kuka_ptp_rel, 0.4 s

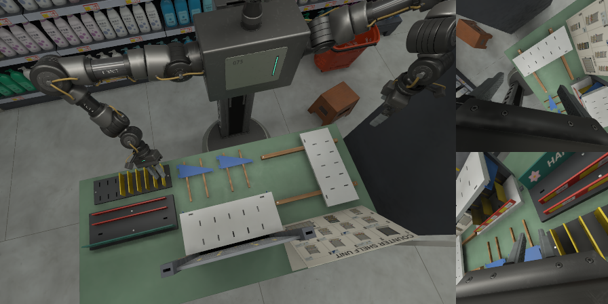R joints 2 103 -66 132 15 -17 -71, 335 -460 133, 61 23 -76, -16 -90 -40, 26. L joints 158 50 -135 126 -78 38 -161, 381 380 428, 0 0 -100, 71 -70 0, 110. Torso joints 745. Base. Camera 667 -220 1109, -35 8 -93, 23 97 -1

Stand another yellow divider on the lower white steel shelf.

R: PTP_REL {A1 -0.95, A2 -1.00, A3 6.68, A4 1.88, A5 -16.78, A6 -9.59, A7 -3.28}
